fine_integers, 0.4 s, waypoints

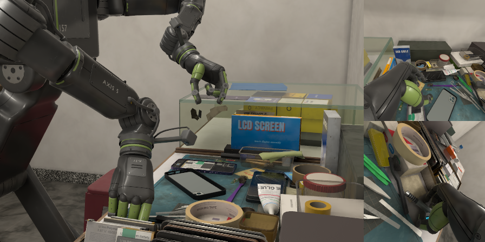R 409 -331 -2, -15 -7 -99, 44 -90 0, 14, tips 18 27 107, 18 67 108, 6 44 73, -10 41 63, -22 40 57. L 461 14 193, 12 -63 -76, -98 -18 0, 22, tips 15 -21 125, 15 -72 125, 6 -44 74, -10 -40 66, -22 -39 60. Base. Camera 694 -947 349, -29 93 -21, 95 30 -1
40942,-33133,-172,30135,6895,-2506,1364,1756,2680,10677,1764,6703,10783,587,4386,7327,-1034,4123,6298,-2237,4043,5670,46123,1404,19302,19984,-16622,7324,2225,1490,-2075,12466,1521,-7219,12522,632,-4381,7445,-981,-4021,6595,-2164,-3907,5957,0,0,0

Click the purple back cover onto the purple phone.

40906,-33114,681,30135,6891,-2501,1337,1760,2624,10710,1779,6727,10791,570,4396,7349,-1033,4026,6537,-2162,3992,5845,46126,1407,19301,19985,-16621,7325,2213,1484,-2023,12455,1525,-7281,12529,628,-4382,7436,-988,-4038,6536,-2110,-3830,5874,6,-6,-2
